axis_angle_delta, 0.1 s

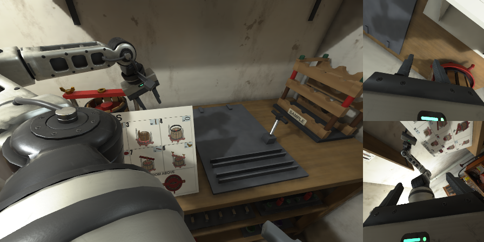R 169 60 273, -25 96 11, -50 -3 -86, 110. L 256 544 223, 33 9 -94, -94 10 -32, 50. Base. Head 57 38. Camera 87 73 523, 43 66 -61, 84 -54 0

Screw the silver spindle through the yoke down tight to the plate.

right position: 0.0 0.0 0.0
left position: 5.9 -2.3 0.3; rotation: 0.67 -0.15 -0.73 6.2
base: 0.0 0.0 0.0
